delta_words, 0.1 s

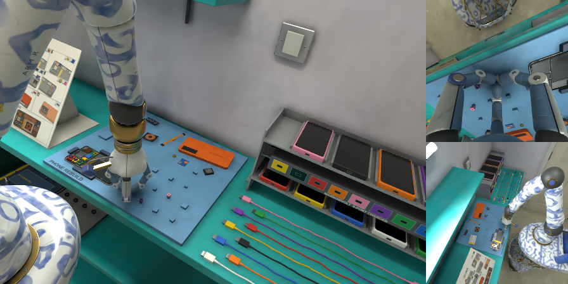R -125 554 515, 0 100 0, -15 0 99, 8, tips 0 -11 134, 10 6 133, -11 6 134. Base. Camera 1375, 10 57 82, 99 -17 0

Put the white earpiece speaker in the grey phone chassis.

R up 2 close 4t500502497i498499499m503498497 B500500500
